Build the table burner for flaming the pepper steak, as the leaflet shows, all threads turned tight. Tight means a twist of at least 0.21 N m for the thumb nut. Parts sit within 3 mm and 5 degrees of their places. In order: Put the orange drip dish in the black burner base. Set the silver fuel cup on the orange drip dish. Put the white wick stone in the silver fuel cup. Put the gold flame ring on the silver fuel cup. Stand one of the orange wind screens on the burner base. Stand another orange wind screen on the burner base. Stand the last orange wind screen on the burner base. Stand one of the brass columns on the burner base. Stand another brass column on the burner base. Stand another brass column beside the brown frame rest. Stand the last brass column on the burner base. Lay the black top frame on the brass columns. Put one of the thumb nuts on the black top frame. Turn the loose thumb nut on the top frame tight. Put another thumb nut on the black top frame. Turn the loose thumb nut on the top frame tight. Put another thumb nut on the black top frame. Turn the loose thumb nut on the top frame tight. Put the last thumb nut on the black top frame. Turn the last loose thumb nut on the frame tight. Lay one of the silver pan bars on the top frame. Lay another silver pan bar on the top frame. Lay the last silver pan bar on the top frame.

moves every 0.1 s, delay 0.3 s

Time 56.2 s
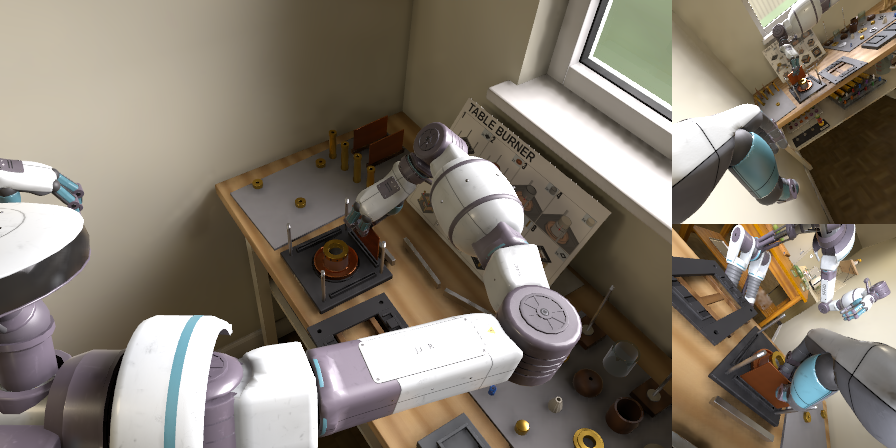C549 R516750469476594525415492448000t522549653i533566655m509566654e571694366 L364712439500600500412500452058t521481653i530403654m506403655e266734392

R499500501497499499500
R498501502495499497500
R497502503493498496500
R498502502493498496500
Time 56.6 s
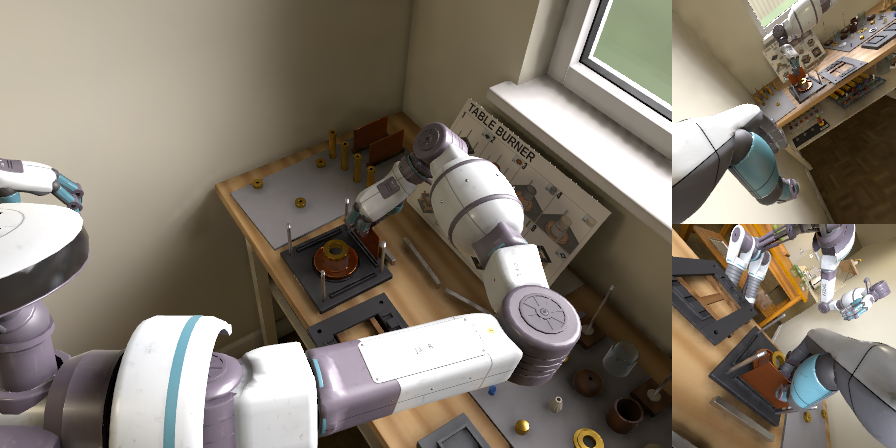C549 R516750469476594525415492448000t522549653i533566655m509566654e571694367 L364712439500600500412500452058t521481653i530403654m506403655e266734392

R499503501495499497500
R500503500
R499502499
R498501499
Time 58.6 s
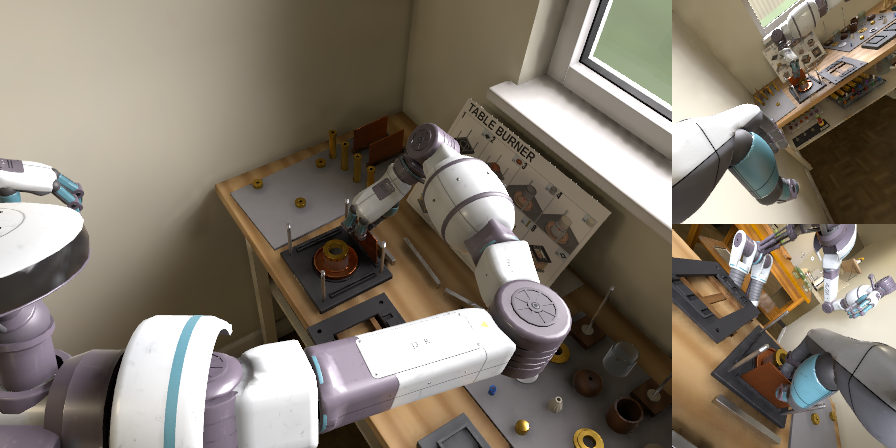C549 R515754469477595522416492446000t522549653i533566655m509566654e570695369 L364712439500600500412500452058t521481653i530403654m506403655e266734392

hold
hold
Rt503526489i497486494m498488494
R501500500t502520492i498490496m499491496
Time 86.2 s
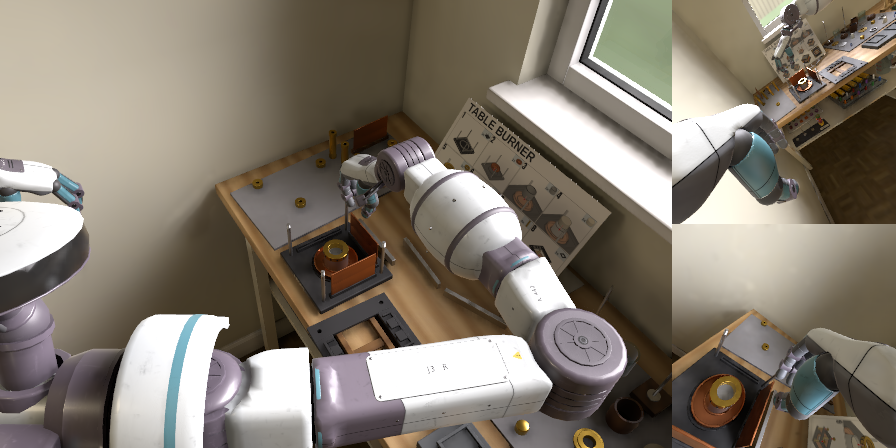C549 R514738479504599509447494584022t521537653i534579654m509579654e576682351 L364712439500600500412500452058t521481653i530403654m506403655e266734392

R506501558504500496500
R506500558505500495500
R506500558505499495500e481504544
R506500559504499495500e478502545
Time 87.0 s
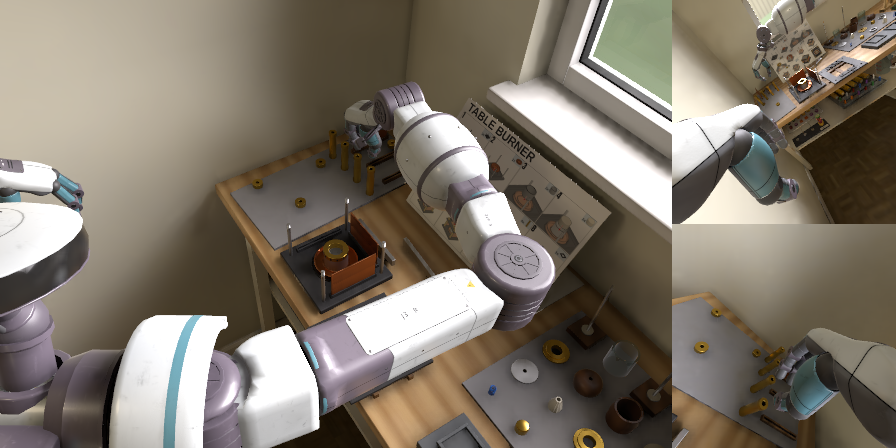C549 R519737526515597518445493583022t521537653i534579654m509579654e562686389 L364712439500600500412500452058t521481653i530403654m506403655e266734392

R506502558505500495500e465504544
R506505556505500495500e462505544
R506511551504499496500e461506539
R504519534503500497500
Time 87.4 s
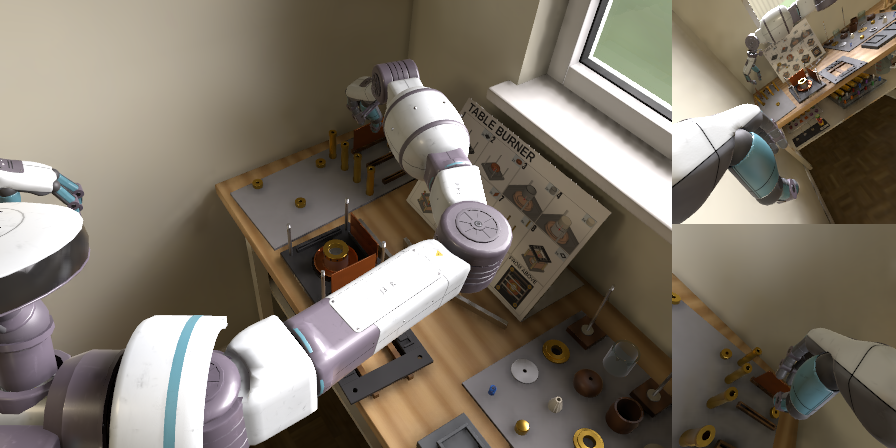C549 R522737549520595522444493583022t521537653i534579654m509579654e549688407 L364712439500600500412500452058t521481653i530403654m506403655e266734392

R503522517
R503516504
R502507500501500499500
hold
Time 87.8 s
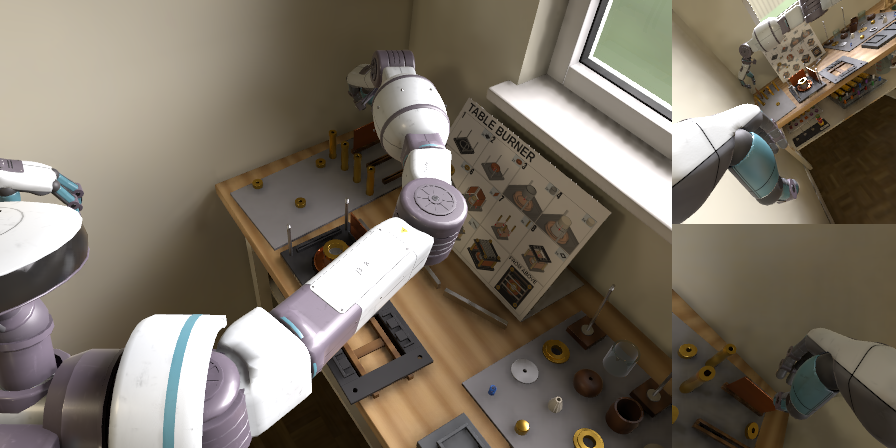C549 R523743564523594525443493582022t521537653i534579654m509579654e537690419 L364712439500600500412500452058t521481653i530403654m506403655e266734392

hold
hold
hold
hold
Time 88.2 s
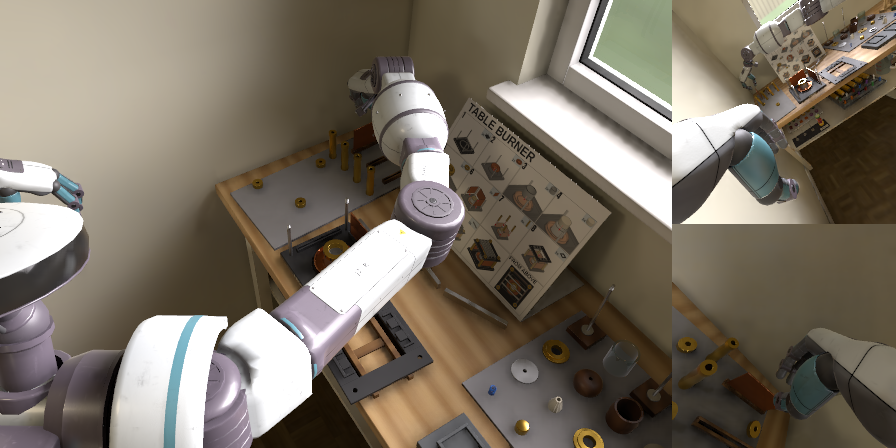C549 R524745564524594525443492582022t521537653i534579654m509579654e537691419 L364712438500600500412500452058t521481653i530403654m506403655e266734392

R500507498500499500500
R500515497500498500500
R500524497
R500525499
R500523500
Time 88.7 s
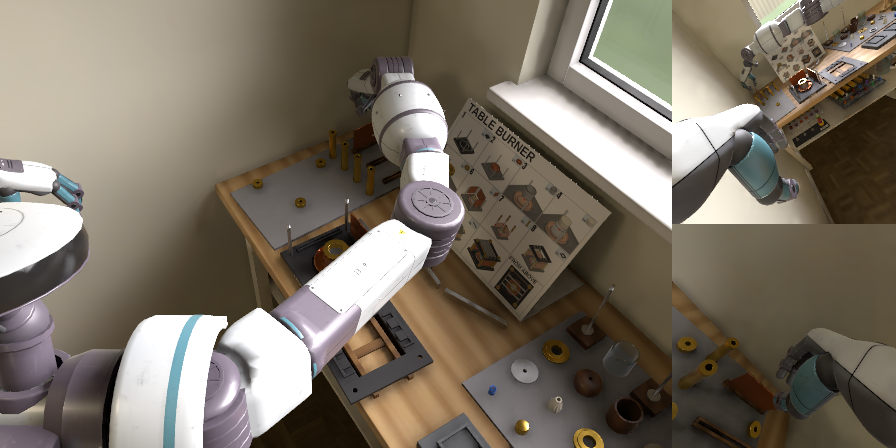C549 R523746564524594526443492582022t521537653i534579654m509579654e537693418 L364712438500600500412500452058t521481653i530403654m506403655e266734392

R500517501
R500510500
R500504500
hold
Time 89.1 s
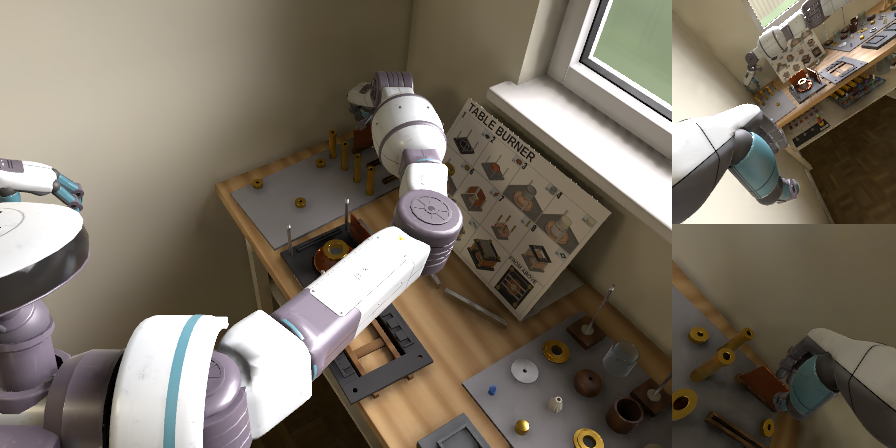C549 R524755563524594526442492581022t521537653i534579654m509579654e536697418 L364712439500600500412500452058t521481653i530403654m506403655e266734392

Rt500501500i500499500m500499500
Rt500505500i500496500m500495500
hold
Ri500496500m500495500
Rt500503500i500496500m500495500
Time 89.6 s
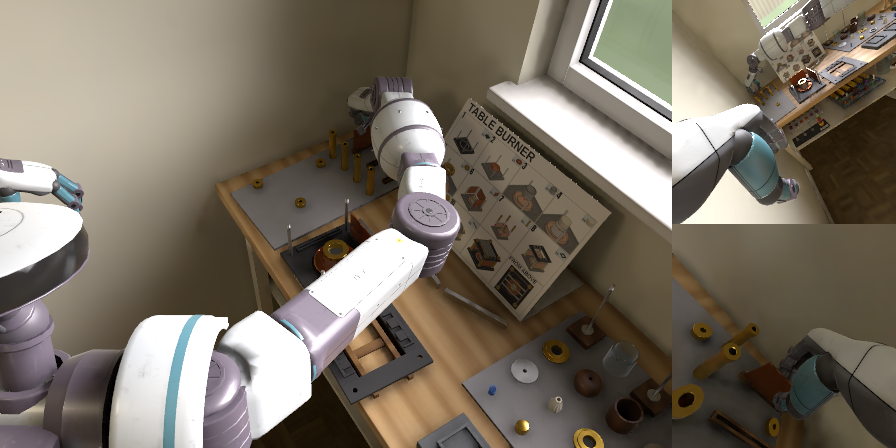C549 R524757563524594526442492581021t521537653i534579654m509579654e536698418 L364712439500600500412500452058t521481653i530403654m506403655e266734392

Rt500503500i500496500m500495500
Rt500503500i500495500m500495500
Rt500503500i500495500m500495500
Rt500503500i500495500m500495500
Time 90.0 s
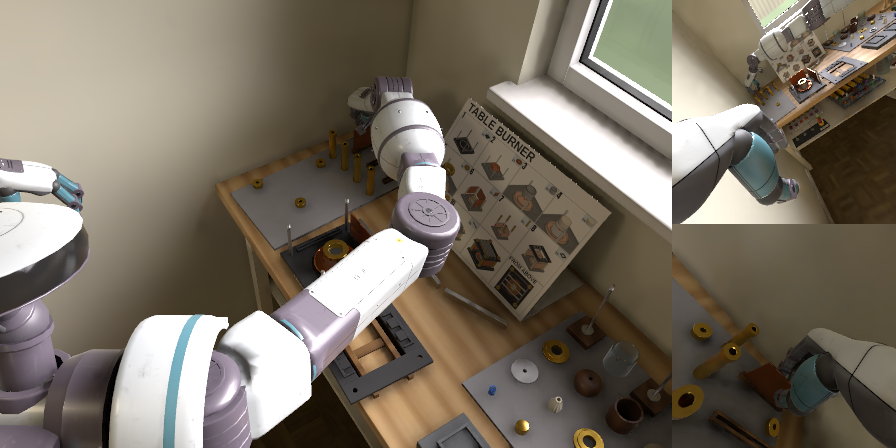C549 R524757563524594526442492581010t521542653i534573654m509572654e536698418 L364712439500600500412500452058t521481653i530403654m506403655e266734392

Rt500504500i500495500m500496500
Rt500499500i500498500m500499500
Rt501510497i499496498m499495497
Rt502522491i497491495m499490494
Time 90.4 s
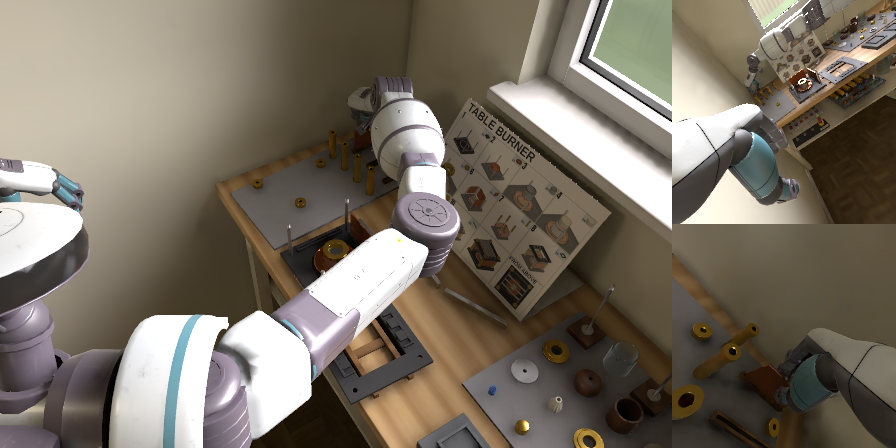C549 R524757563524594526442492581001t522545653i534568655m509567655e536698418 L364712439500600500412500452058t521481653i530403654m506403655e266734392

Rt504530487i497487494m498486492
hold
Rt503528488
R500493500
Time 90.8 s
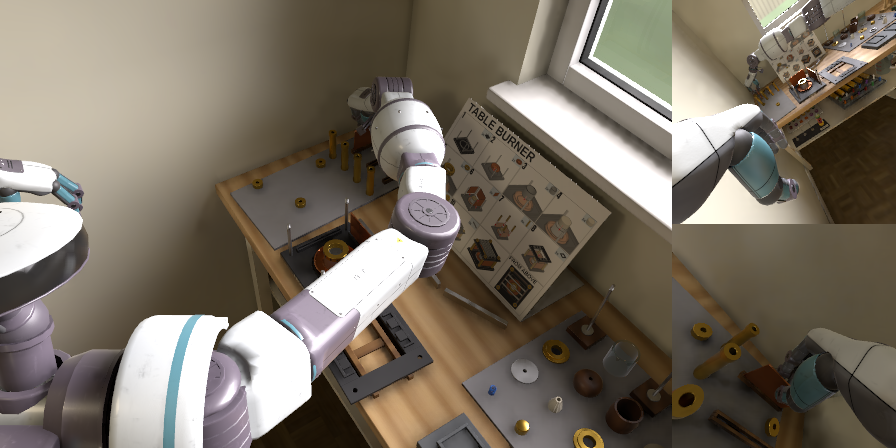C549 R524757563524594526442492581000t522548652i533566654m509565654e536698418 L364712439500600500412500452058t521481653i530403654m506403655e266734392

R500482500e503489500
R500465498e507481498
R499451496e509477496
R495446487e515477490
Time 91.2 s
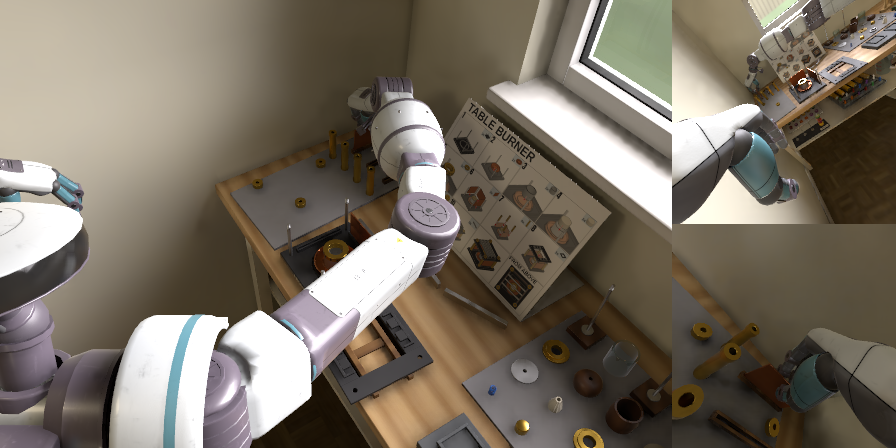C549 R523756563524594526442492581000t521548652i534566654m507565654e536696418 L364712439500600500412500452058t521481653i530403654m506403655e266734392

R490450475e524478479
R486462462500501500500e532482469
R483476452e534488464
R480485447e533492461
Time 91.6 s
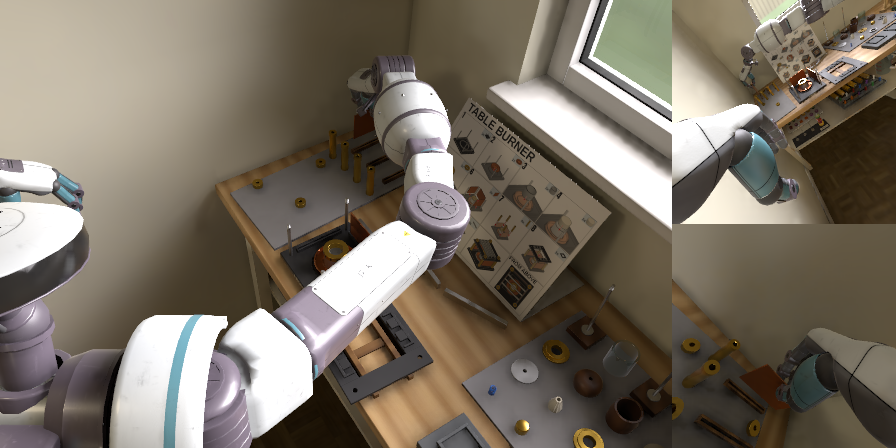C549 R522738560524594526442492581000t521548652i534566654m507565654e542687414 L364712439500600500412500452058t521481653i530403654m506403655e266734392

R479489445e530494461
R478492444499501501500e527494462
R479492444
R479492444
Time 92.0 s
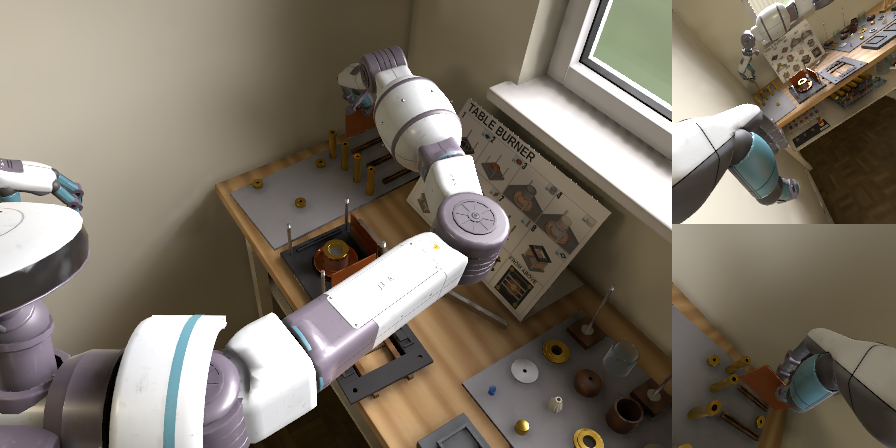C549 R515728542525593527443492582000t521548652i534566654m507565654e556683399 L364712439500600500412500452058t521481653i530403654m506403655e266735392

R479491444499501500500i496486494
R479491444
R479492444498501500500
R479492445498501501500e514493469
